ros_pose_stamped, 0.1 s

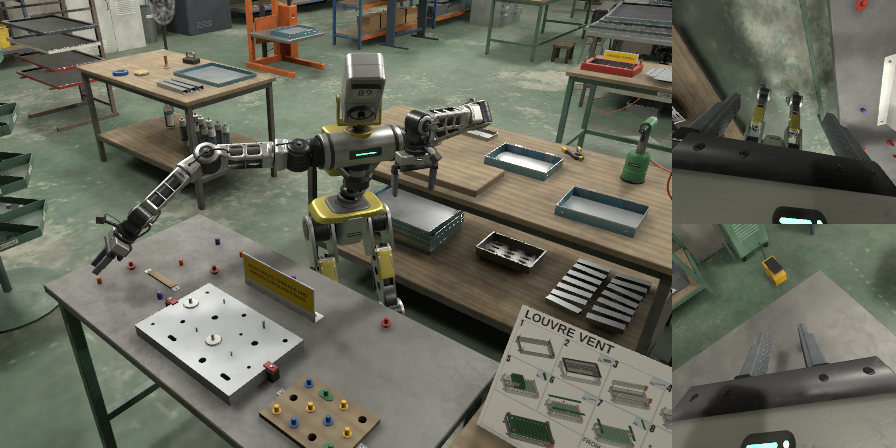R 145 -905 81, 6 -74 -67, -100 -9 0, 37. L 402 34 312, 0 0 -100, 0 -100 0, 110. Base. Camera 1734 -683 1051, -82 29 -50, 33 94 0
right_pose: {position: {x: 0.1453, y: -0.9048, z: 0.0807}, orientation: {x: 0.673, y: -0.617, z: 0.299, w: 0.275}}
right_gripper: {position: 0.0372}
left_pose: {position: {x: 0.4018, y: 0.0345, z: 0.3120}, orientation: {x: 1.000, y: 0.000, z: 0.000, w: 0.000}}
left_gripper: {position: 0.1100}
base: {forward: 0.0000, left: 0.0000, turn_left: 0.000}

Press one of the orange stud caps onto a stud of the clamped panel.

right_pose: {position: {x: 0.1252, y: -0.9060, z: 0.0658}, orientation: {x: 0.713, y: -0.574, z: 0.315, w: 0.250}}
left_pose: {position: {x: 0.4022, y: 0.0344, z: 0.3118}, orientation: {x: 1.000, y: 0.000, z: 0.000, w: 0.000}}
